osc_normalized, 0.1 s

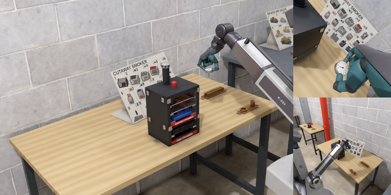R 631 186 263, -17 -9 -98, 86 47 -19, 13, tips 16 23 106, 17 70 104, 7 32 75, -8 28 70, -16 29 62. Base. Camera -935 1120 959, 85 -32 -41, -37 -93 -6

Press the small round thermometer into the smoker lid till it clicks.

[-0.042, 0.122, 0.069, 0.000, 0.000, 0.000, 1.00, 0.000, 0.000, 0.000, 0.000, 0.000, 0.000, 0.000, 0.000, 0.000, 0.000, 0.000, 0.000, 0.000, 0.000, 0.000, 0.000, 0.000, 0.000]
